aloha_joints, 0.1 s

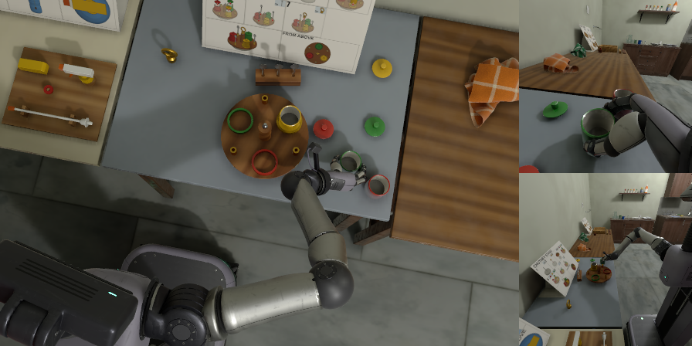R joints 122 68 22 107 31 71 4, 495 -449 45, 68 -17 -71, -25 -97 0, 49, tips 13 8 105, 20 69 106, 5 69 105, -8 34 54. Torso joints 696. Base. Camera 159 -289 1411, 19 4 -98, 20 -98 0
[2.133, 1.178, 0.376, 1.861, 0.539, 1.231, 0.069, 0.60, 0.013, 0.008, 0.105, 0.020, 0.069, 0.106, 0.005, 0.069, 0.105, -0.008, 0.034, 0.054, 0.696, 0.000, 0.000, 0.000]

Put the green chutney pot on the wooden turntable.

[2.137, 1.179, 0.375, 1.862, 0.541, 1.232, 0.065, 0.41, 0.014, 0.026, 0.103, 0.019, 0.060, 0.105, 0.005, 0.059, 0.103, -0.008, 0.034, 0.052, 0.696, 0.000, 0.000, 0.000]
